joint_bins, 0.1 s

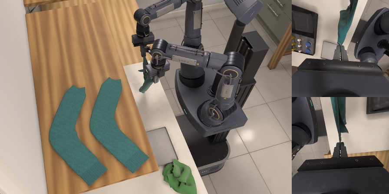R joints -42 -1 -30 100 -9 82 -75, 362 -197 264, 1 19 -98, 100 -3 0, 2. L joints -69 22 -37 84 -3 89 -45, 368 21 306, 0 -3 -100, -98 -20 0, 2. Torso joints 463. Base. Camera 724 866 1466, -20 -54 -82, -95 30 3

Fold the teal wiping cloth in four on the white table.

126 128 131 124 123 135 131 0 129 126 130 130 127 128 120 0 128 128 128 128
